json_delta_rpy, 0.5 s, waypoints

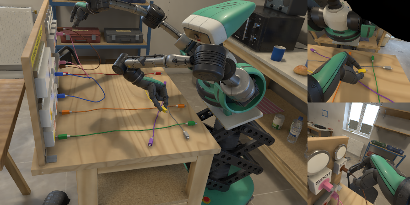R 729 -288 238, 46 -23 -86, 18 -92 35, 18, tips 15 24 124, 15 70 125, 6 43 74, -10 40 66, -21 39 59. L 415 185 48, -24 58 -78, 91 41 3, 1, tips 16 -35 124, 16 -58 125, 6 -44 64, -10 -41 57, -22 -41 52. Base. Camera 715 1016 569, -26 -83 -50, -96 25 9

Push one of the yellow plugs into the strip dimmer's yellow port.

{"right": {"position": {"x": -35.1, "y": 4.0, "z": -10.0}, "rotation": {"roll": 0.4, "pitch": 15.1, "yaw": 28.5}, "grip": 0.19, "thumb": {"thumb_x": -0.5, "thumb_y": -0.1, "thumb_z": 0.3}, "index": {"index_x": -0.8, "index_y": 0.2, "index_z": -0.1}, "middle": {"middle_x": 0.0, "middle_y": 0.1, "middle_z": 0.3}, "ring": {"ring_x": -0.1, "ring_y": -0.1, "ring_z": 0.0}, "little": {"little_x": 0.2, "little_y": 0.6, "little_z": -0.7}}, "left": {"position": {"x": 46.3, "y": 18.9, "z": 0.0}, "rotation": {"roll": 1.3, "pitch": -2.3, "yaw": 32.1}, "grip": 0.00, "thumb": {"thumb_x": 1.7, "thumb_y": -10.0, "thumb_z": -2.2}, "index": {"index_x": 1.0, "index_y": 8.3, "index_z": -2.8}, "middle": {"middle_x": 0.0, "middle_y": -1.0, "middle_z": -1.1}, "ring": {"ring_x": -0.9, "ring_y": -1.5, "ring_z": -0.3}, "little": {"little_x": 0.4, "little_y": 0.0, "little_z": -0.2}}, "base": {"forward": -0.2, "left": 0.0, "turn_left": 0.0}}
